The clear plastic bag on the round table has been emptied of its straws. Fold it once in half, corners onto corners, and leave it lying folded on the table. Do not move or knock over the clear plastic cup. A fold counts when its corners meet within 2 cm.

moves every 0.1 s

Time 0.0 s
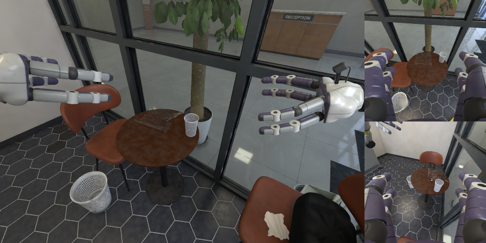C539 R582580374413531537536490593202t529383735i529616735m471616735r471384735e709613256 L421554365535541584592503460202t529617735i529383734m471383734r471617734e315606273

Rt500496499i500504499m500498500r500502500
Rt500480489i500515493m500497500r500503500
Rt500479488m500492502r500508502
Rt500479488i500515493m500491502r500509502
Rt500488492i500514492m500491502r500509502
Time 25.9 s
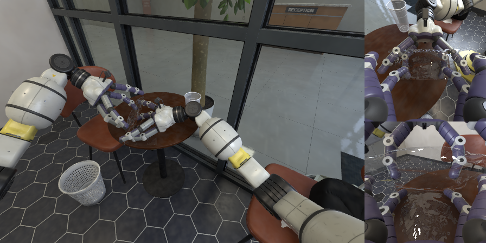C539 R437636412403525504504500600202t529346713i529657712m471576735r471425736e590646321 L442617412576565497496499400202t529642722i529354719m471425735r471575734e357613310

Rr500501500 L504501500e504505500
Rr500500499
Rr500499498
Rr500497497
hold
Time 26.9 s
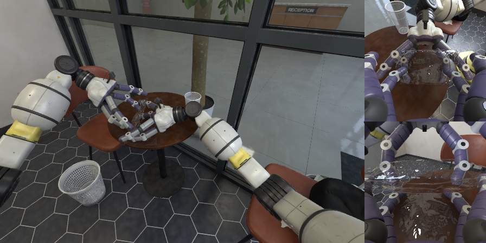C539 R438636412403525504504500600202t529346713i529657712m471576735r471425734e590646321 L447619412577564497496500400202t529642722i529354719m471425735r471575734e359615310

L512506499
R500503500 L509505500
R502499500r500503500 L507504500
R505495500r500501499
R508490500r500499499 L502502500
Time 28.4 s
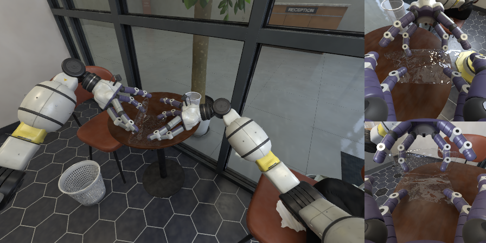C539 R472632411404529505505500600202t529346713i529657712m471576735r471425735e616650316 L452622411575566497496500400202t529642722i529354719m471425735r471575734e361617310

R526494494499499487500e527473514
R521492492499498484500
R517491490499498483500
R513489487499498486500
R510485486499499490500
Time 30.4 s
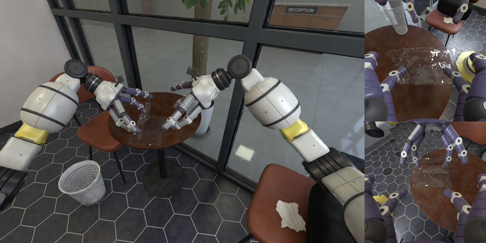C539 R491608400421561503504500600202t529346713i529657712m471576735r471425735e631620331 L454624411575566496496499400202t529642722i529354719m471425735r471575734e362617311

L519512499
L518514499
L514515499
L511516498
L508515499e505511497
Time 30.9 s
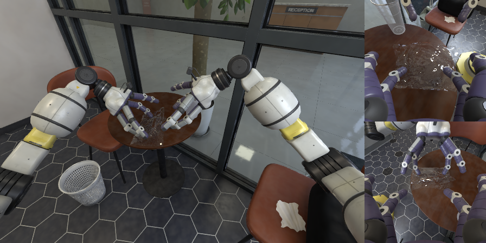C539 R491608400421561503504500600202t529346713i529657712m471576735r471425735e631620331 L461630411575566496496499400202t529642722i529354719m471425735r471575734e365621310

L505513500
L504513499
L503511499
L502508499
R500500500 L501504500
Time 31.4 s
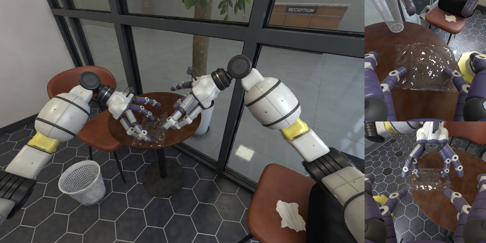C539 R491608400421561503504500600202t529346713i529657712m471576735r471425735e631620331 L464636410576565497496500400202t529642722i529354719m471425735r471575734e366625309

hold
L500502500500500500500
Lr500500501
hold
Rm500512500r500488500
Rm500513499r500486499 Lr500501501
Rm500513499r500487499
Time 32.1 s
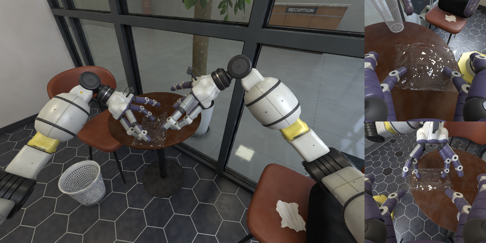C539 R491608400421561503504500600202t529346713i529657712m471584735r471416735e631620331 L463636410575566497496500400202t529642722i529354719m471425735r471575735e366625309

Rm500509500r500491500
Rm500506500r500494500 Lr500502500
Rm500506500r500495500
Rt500502500m500506500r500495500 Lr500503498
Rr500495500
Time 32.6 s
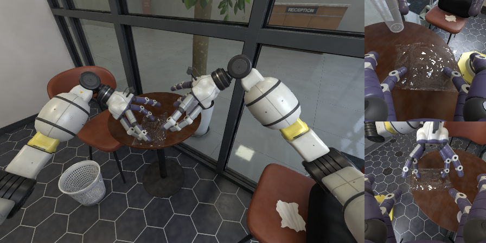C539 R491608400421561503504500600202t529346713i529657712m471595734r471406734e631620331 L463636410575566497496500400202t529642722i529354719m471425735r471575735e366625309

Rt500501500m500505500r500495500 Lr500503498
Rm500504500r500495500 Lr500501500
Lr500499501
Lr500498502
Lr500495503
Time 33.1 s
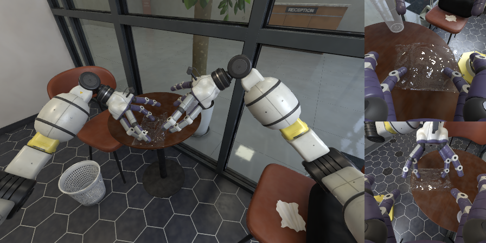C539 R491608400421561503504500600202t529347713i529657712m471601734r471399734e631620331 L463636410575566497496500400202t529642722i529354719m471425735r471576734e366625309

R499500501 Lr500494503
R494503502500500501500
R488507505500500503500
R480512508500500505500 Lr500498499
R485509507 Lr500502497
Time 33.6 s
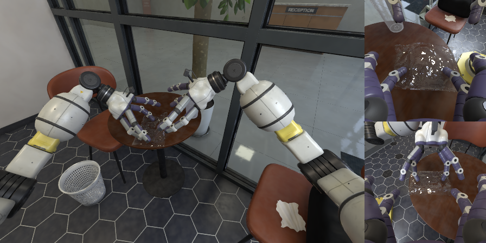C539 R486611402419558503504501600202t529347713i529657712m471601734r471399734e628623331 L463636410575566496496499400202t529642722i529354719m471424735r471573736e366624309

R492504502 Lm500501500r500505497
R500498501501501501500 Lr500505497
Lr500503499
Lr500501500
L500502500r500499501
L500500500500500500500m500499501r500496503
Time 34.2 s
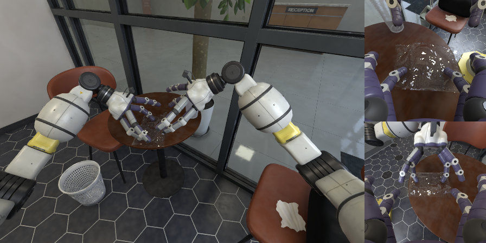C539 R485611403418557503504500600202t529347713i529657712m471601734r471399734e627624330 L464636410575566497496500400202t529642722i529354719m471425734r471577733e366625309

Lr500495503
Lr500494503
hold
Lm500501499r500496500
R495504502500500501500 Lr500497498
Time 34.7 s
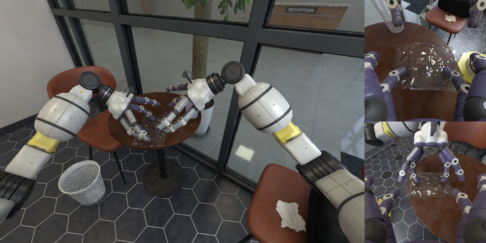C539 R485611403418557503504500600202t529347713i529657712m471601734r471399734e627624330 L464636410575566497496500400202t529642722i529354719m471424735r471574736e366625309

R482514508500500505500 L501503501r500502497
R472523512500500507500 L500504501r500505497
R477525509500500506500 Lr500507497
R489520505501501504500 L499503500r500508499
R497518502501501503500 Lm500499501r500507501
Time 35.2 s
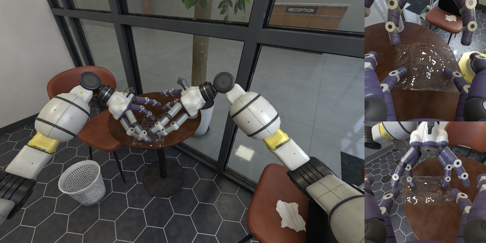C539 R476620406414551502503500600202t529347713i529657712m471601734r471399734e620631328 L464636411576565497496501400202t529642722i529354719m471425734r471577732e366625309

R499519502 Lr500500502
R500518502500501502500 Lm500498501r500495503
R502518502 Lm500497501r500495503
R505518503500501502500 Lr500494503
R507516503
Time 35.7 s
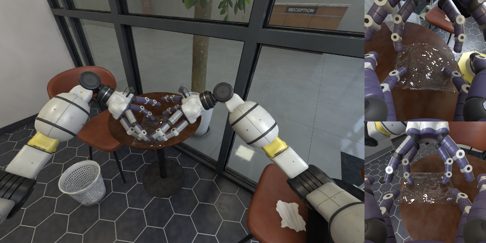C539 R476629408412548503504500600202t529347713i529657712m471601734r471399734e621637324 L463636410575566497496500400202t529642722i529354719m471424735r471575735e366625309

R506516503500500501500 L501504501
R503513502
R502512501
R501511501
R501510501
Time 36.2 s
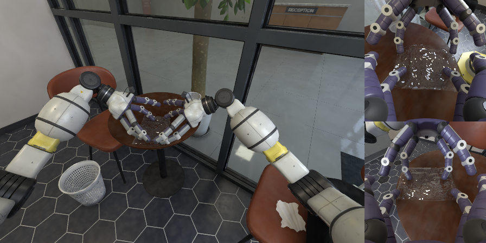C539 R478634409412547503504500600202t529347713i529657712m471601734r471399734e622641322 L463636411575566496496500400202t529642722i529354719m471424736r471574736e366624310

R500509501
hold
hold
hold
R500503500
